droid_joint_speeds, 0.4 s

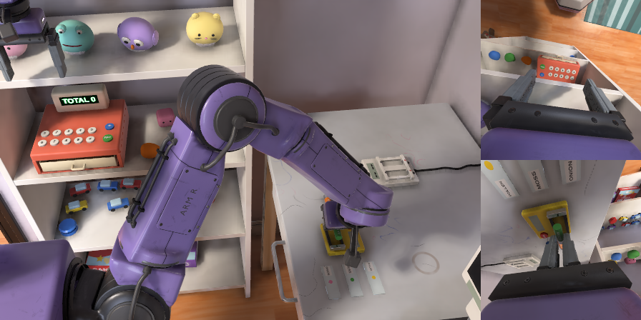R joints 154 23 -68 112 80 -55 -103, 306 -623 816, 47 -1 -88, 2 100 0, 13. L joints 123 -14 76 24 -1 -143 96, 556 -31 1078, 0 0 -100, 0 100 0, 94. Torso joints 597. Camera -250 -364 1586, 70 -7 -71, -11 -99 -1

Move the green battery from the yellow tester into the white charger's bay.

[-0.36, -0.13, 0.13, -0.38, 0.07, 0.30, 1.23, 1.00, 0.00, -0.02, 0.00, -0.03, 0.01, -0.01, 0.00, 0.00, 0.000]
